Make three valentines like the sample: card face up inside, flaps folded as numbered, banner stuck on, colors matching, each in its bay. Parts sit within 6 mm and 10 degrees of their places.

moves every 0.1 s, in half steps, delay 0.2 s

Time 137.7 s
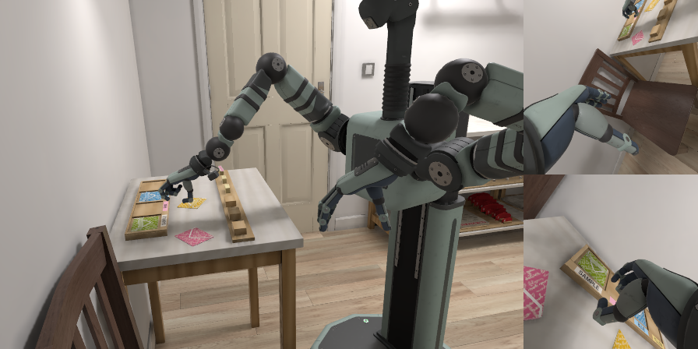C518 R435604506480598499403480489020t514516590i514561591m505537562r492534556e508512541 L538568391500600500598500478080t513510603i518411604m503411605r489410602e626531389

R486498616501486494500t499494500m499500500r499500500
R496498616501486494500t500497500i500499500r499500500
R506498616501488494500t501503500m500500501r500500501e523514589
R518500613503488493500r501500500e530512584
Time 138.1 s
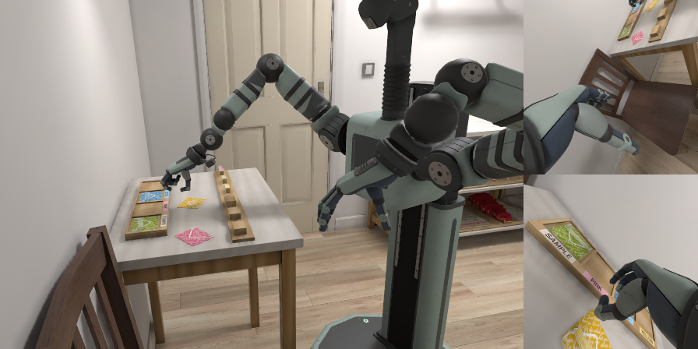C518 R431604529486599497403485480016t514518591i514557591m505537562r492534555e508513562 L538568391500600500598500478080t513510603i518411604m503411605r489410602e626531389

R528498611503488493500
R535498609503488493500t500501499i500498499m500500499r500500499e537500553
R537500606503488493500t499500500i500500501m500500499r499500500e531490526
R537498606503492495500i500499500m500500499r499500500e522484505
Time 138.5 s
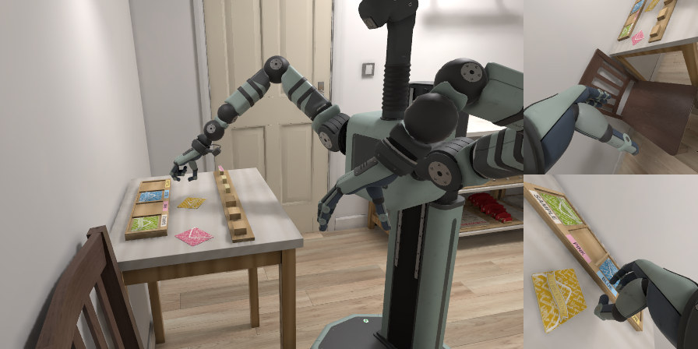C518 R433604552491599497405490471013t514521591i514556591m505537563r492534556e515515580 L538568391500600500598500478080t513510603i518411604m503411605r489410602e626531389

R537498608501496498500t500501500i500499500m500500499r500500499e516486496
R540498610i500500499m500500501r501500500e507492496
R539498608t501502500i500501500e500500498
R539498606r500500501e493506504
